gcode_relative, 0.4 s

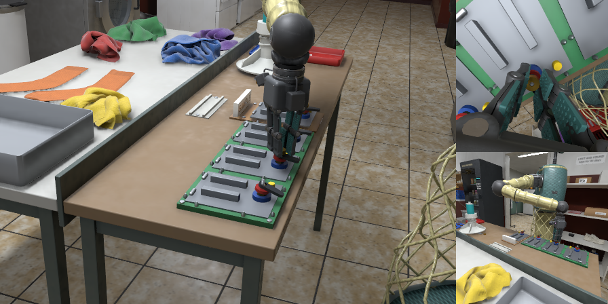R 638 -64 65, -1 0 -100, -100 -8 1, 17. Camera 1073 864 515, -29 -86 -42, -95 30 5

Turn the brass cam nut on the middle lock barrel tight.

G91 G1 X0.0 Y-0.1 Z0.0 A0.1 B-0.3 C-0.6 S29.3
